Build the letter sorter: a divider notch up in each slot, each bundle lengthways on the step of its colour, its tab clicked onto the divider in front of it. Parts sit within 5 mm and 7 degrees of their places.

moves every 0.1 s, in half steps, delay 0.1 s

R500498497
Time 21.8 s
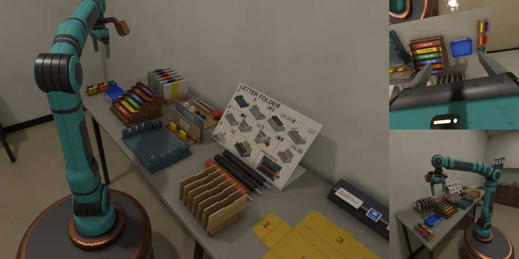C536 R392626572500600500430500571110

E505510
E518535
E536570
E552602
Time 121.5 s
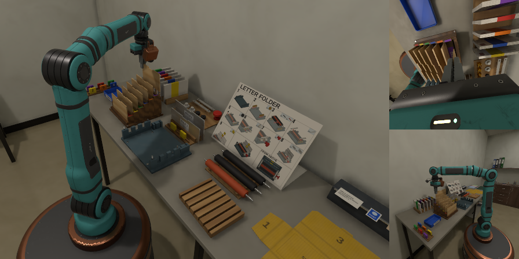C536 R441643579500600499577500564003

R487500513
R495498503
hold
hold
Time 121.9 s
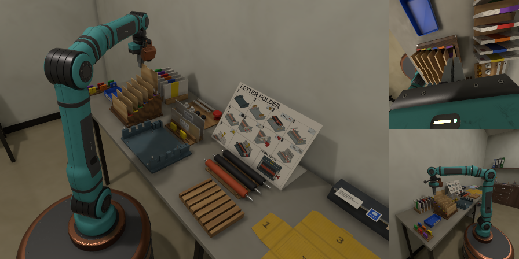C536 R439644581500600500577500564003

hold
R500506497
R500514497
R500524497
R500526497
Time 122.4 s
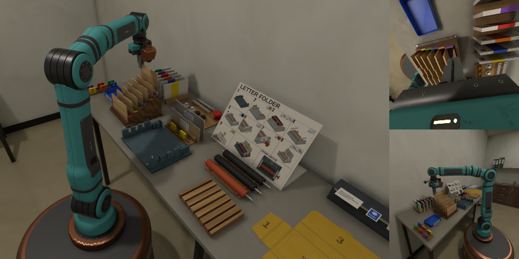C536 R439645581500600500577500564003

R501524496
R501520496
R500518497
R500516497
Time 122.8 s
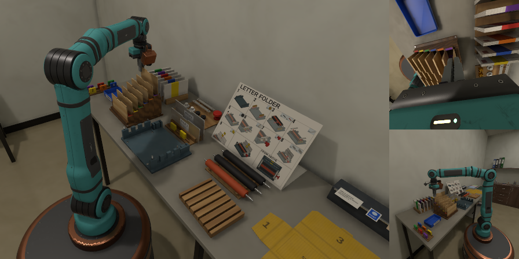C536 R439650581500600500577500564003

R500516497
R500516497
R500516497
R500514497
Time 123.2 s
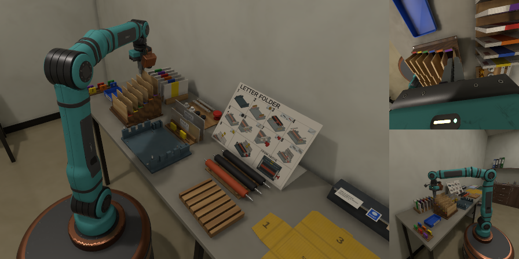C536 R439654581500600500577500564003

R500510497
hold
R500500497
hold
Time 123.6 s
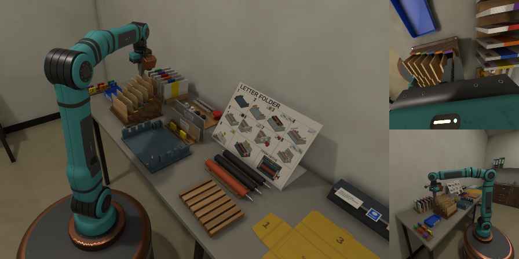C536 R439656581500600500577500564003

hold
R500498497500500500510
R500498497500500500506
hold
hold
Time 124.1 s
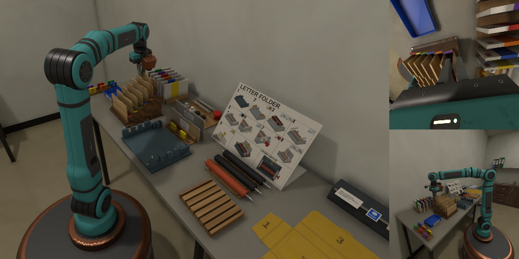C536 R439656581500600500577500564009

R500488497
R500474497
R501450498500498500500
R503424503501494498500
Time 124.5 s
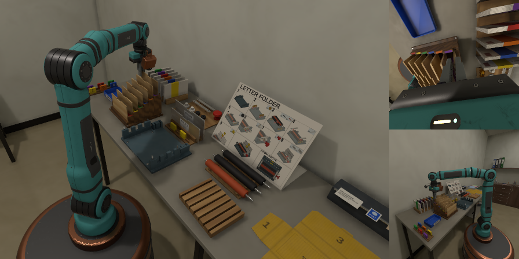C536 R439653581500600500577500564009

R510420513500484500500
R516436527500472500500
R523464540500462500500
R526484545500458500500
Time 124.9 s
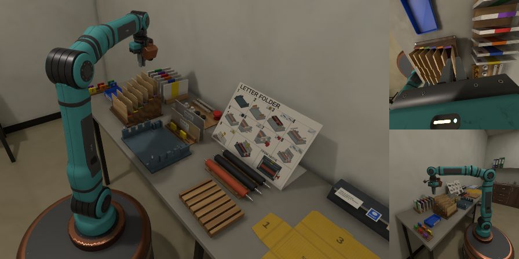C536 R441641585500600499569500572009

R526496547501456501500
R526502546501456502500
R526506545502456499500
R525508543502456499500
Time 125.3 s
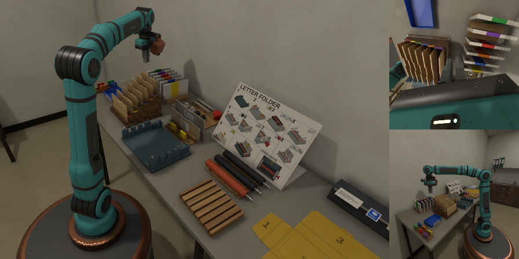C536 R446641593500600500547500588009

R526510543502458499500
R526512543500458500500
R525514544500458500518
R524516543500456500500
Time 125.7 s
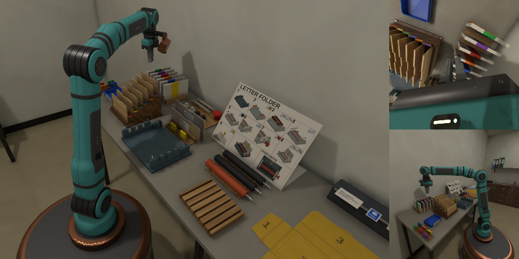C536 R450643602500600500522500598009

R524518542500456500500
R523518542502456500500
R524520541502456500500
R523520540502456500500
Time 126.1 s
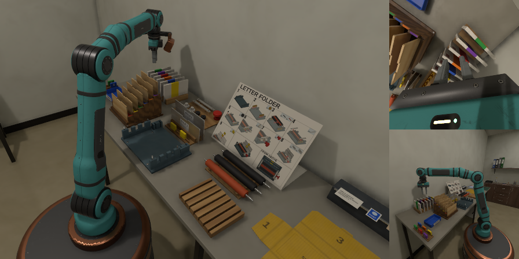C536 R455647610500600500495500600027

R525522540500456500500
R522526540500458500500
R523528536500458500500
R519532533502458501500
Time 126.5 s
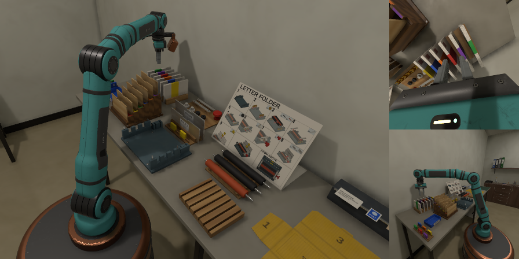C536 R459652617500600499468500595027

R519534530503460499500
R515542526501464498500
R511540517500472500500
R507536509500482500500
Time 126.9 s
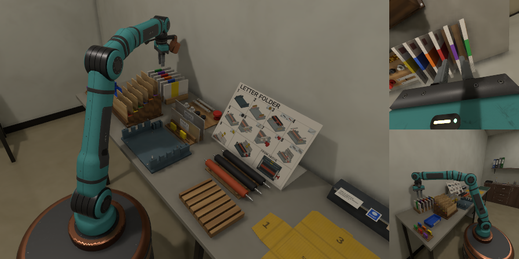C536 R462659623500600500446500584027

R503524502
hold
hold
hold
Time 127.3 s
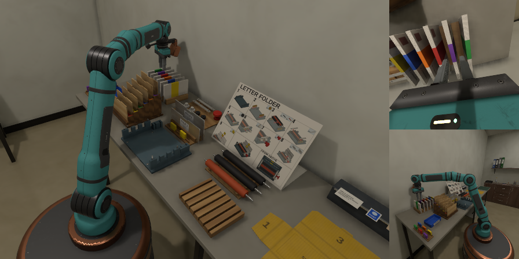C536 R462663624500600500442500581027

R501510496
R501524496
R499534494
R499532494
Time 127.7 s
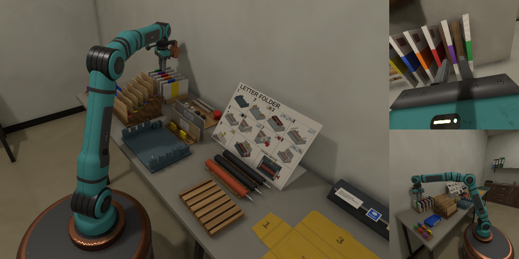C536 R463666624500600500442500581027

R499520494
R501508496
hold
hold
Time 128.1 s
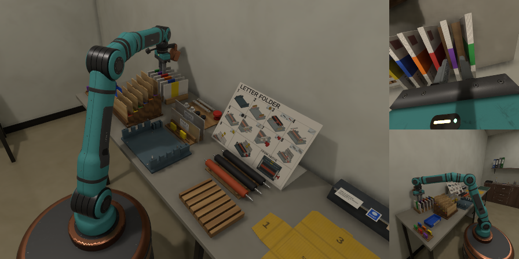C536 R462670624500600500442500581027

R500498497500500500473
hold
hold
hold
hold
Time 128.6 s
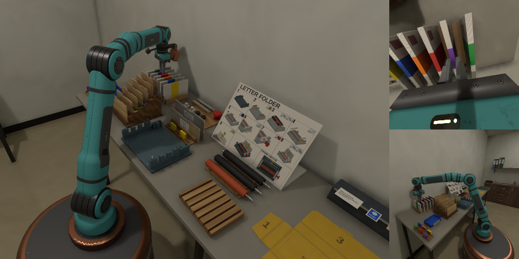C536 R462670624500600500442500581010

hold
R501482498
R501464498
R500434497
R498410496
R500386497
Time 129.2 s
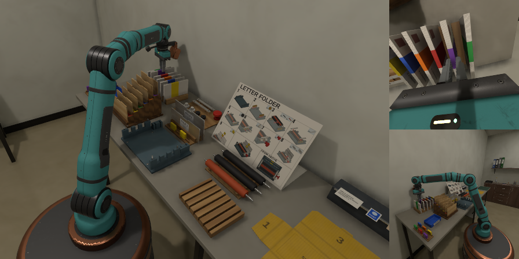C536 R463663624500600500442500581010

R501376496500498500500
R496380485500488500500
R492392470500476500500
R489412457500466500500
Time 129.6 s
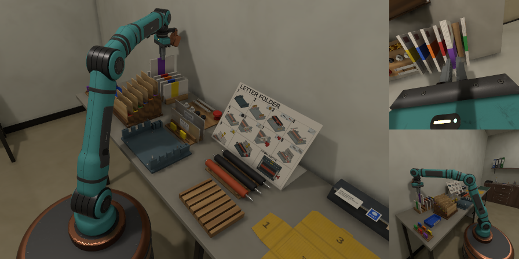C536 R462643623500600500439500579010

R488430451500460500500
R488448448500458500500
R487454446500456500500
R488456442500456500500
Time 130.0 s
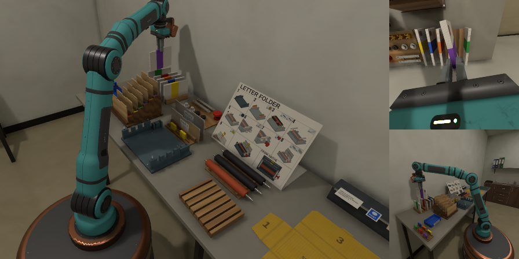C536 R460631615501600500421500562010

R486458441500456500500
R485462439500456500500
R485462438501456502500
R485464439500456500500
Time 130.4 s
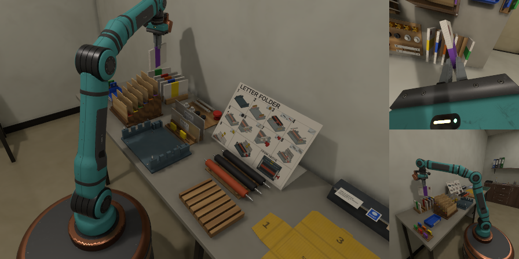C536 R458625606501600500409501541010

R485464437500456500500
R484466438500456500500
R484466436500456500500
R485466438500456500500
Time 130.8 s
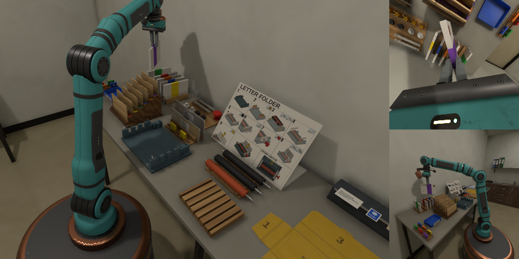C536 R455618594500600500401500512010

R485466437500456500500
R485466438500456500500
R486466437500458500500
R484468435498458500500
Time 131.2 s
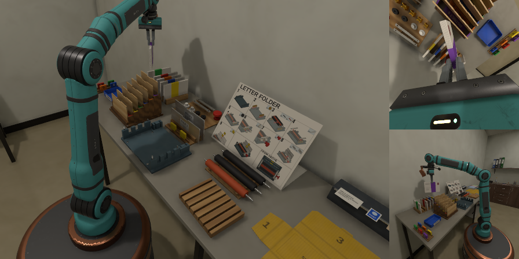C536 R452613583501600501401501484010

R484470436498456502500
R484470436499456502500
R484474435500456500500
R486480435500460500500
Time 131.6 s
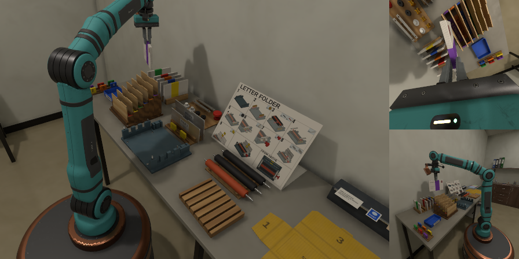C536 R449608572500600500409500458010

R487490442500464500500
R490518457500470500500
R495546475500476500500
R501572488
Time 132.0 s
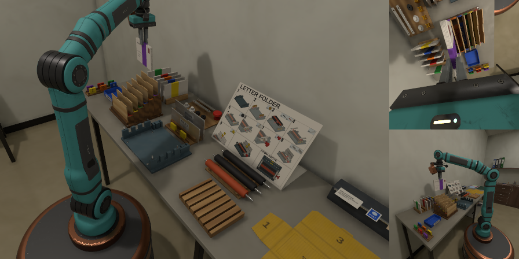C536 R447608563500600500420500439010

R507578501500494500500
R507564501
R506542502
R503520500
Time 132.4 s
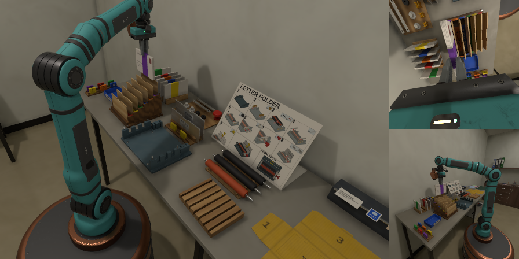C536 R448621563500600500423500436010

hold
R500500497
hold
hold
R500512497
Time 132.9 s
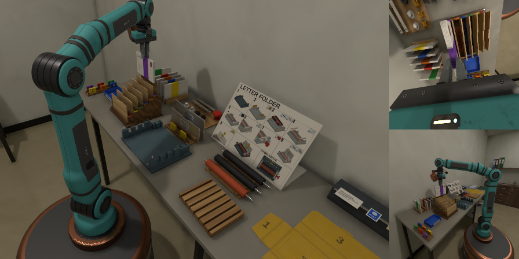C536 R448623563500600500423500436010

R501528498
R501550498
R501562498
R501566498
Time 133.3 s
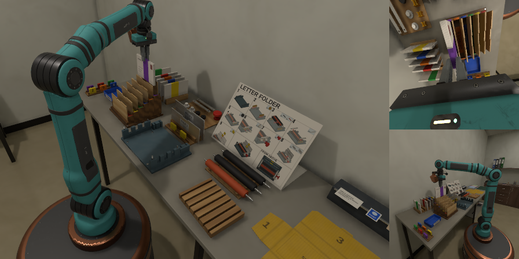C536 R449630564500600500423500436010

R501560498
R501548498
R498536499
R498526499
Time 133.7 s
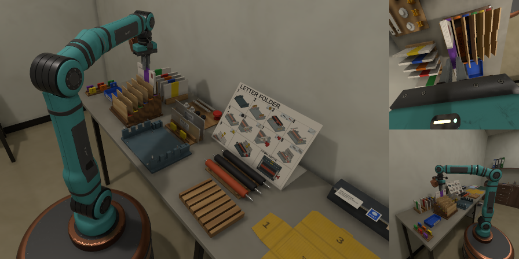C536 R449639564500600500423500436010

R500520497
hold
hold
hold
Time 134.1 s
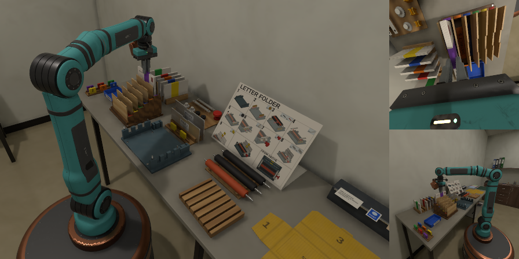C536 R449644564500600500423500436010

hold
R498498499500500500510
R498498499500500500506
hold
hold
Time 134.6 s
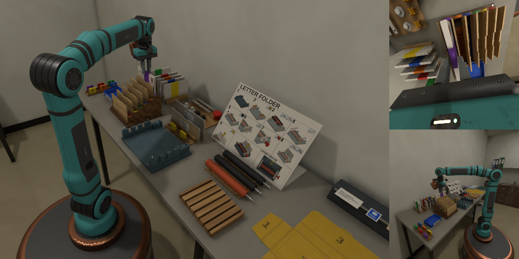C536 R449644564500600500423500436016

R498490499
R494474501
R471462510502500501500
R435458522503500503500
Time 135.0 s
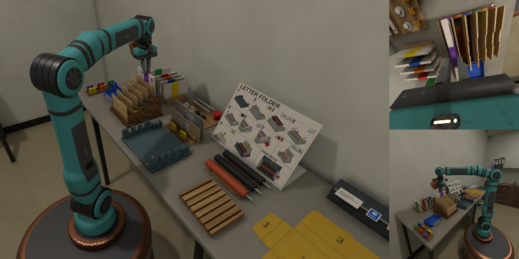C536 R448642564500600500423500436016

R402472536506500505500
R383492543508500506500
R375510547508500506500
R375522547508500506500
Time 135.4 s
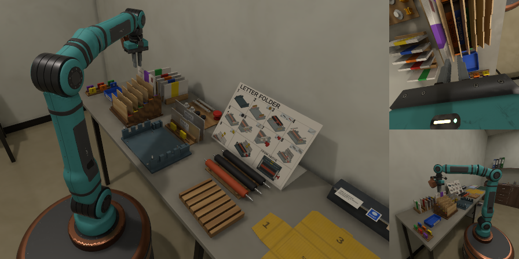C536 R432638571498600503423500436016

R374528546508500506500
R375530547509500508500
R374530546509500508500
R375532547509500508500
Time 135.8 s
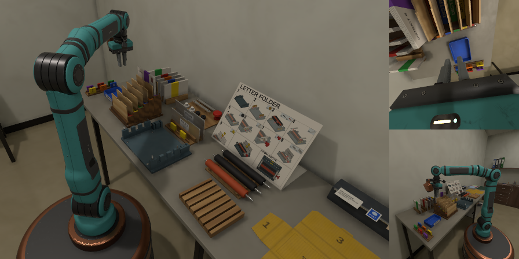C536 R409643580495600507423501436016

R375532547508500509538
R375532547508500509500
R375532547509500508500
R376534546509500508500
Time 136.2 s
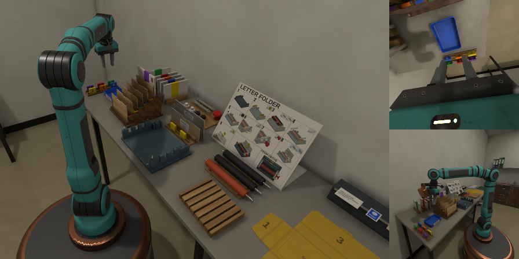C536 R387649588490599512423500436054

R378540544509500508500
R383550544509500508500
R397568539508500506500
R419590529
